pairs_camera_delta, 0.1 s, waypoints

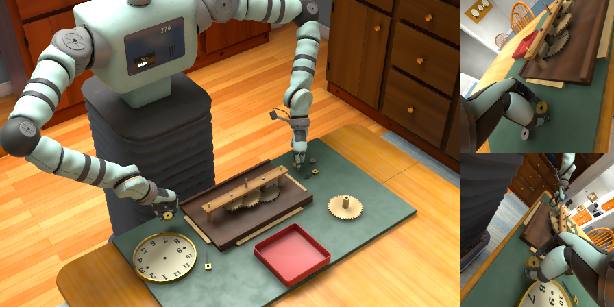R -174 171 1698, 3 77 63, 90 -30 32, 12, tips 13 22 104, 13 55 105, 6 38 52. L 209 32 1895, 3 77 63, -9 -63 77, 11, tips 13 -23 104, 13 -56 105, 6 -38 53. Base. Camera 1264, -3 -77 -63

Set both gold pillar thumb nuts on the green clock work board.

R: position x=+0 y=+22 z=+18 rotation rx=-0.2 ry=+0.4 rz=+0.4 grip=-12 thumb thumb_x=+0 thumb_y=+12 thumb_z=-3 index index_x=+2 index_y=-12 index_z=-3 middle middle_x=+0 middle_y=-1 middle_z=+1 | L: position x=+0 y=-1 z=+0 rotation rx=+0.1 ry=-0.6 rz=-0.4 grip=-11 thumb thumb_x=+1 thumb_y=-10 thumb_z=-2 index index_x=+1 index_y=+10 index_z=-3 middle middle_x=+0 middle_y=+0 middle_z=+1 | base forward=+1 left=-1 turn_left=+0.0
